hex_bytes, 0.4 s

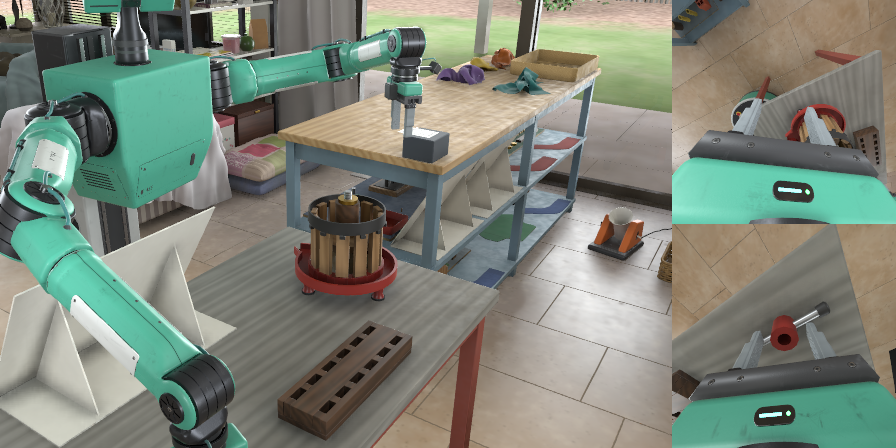R -162 729 656, 0 100 0, -82 0 -58, 64. L 171 460 1612, 0 100 -1, 33 -1 -94, 64. Base. Camera 768, 1 41 91, 100 -2 0

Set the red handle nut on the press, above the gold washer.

7FF81280B8008008006AA8008008008008008006A7800800800
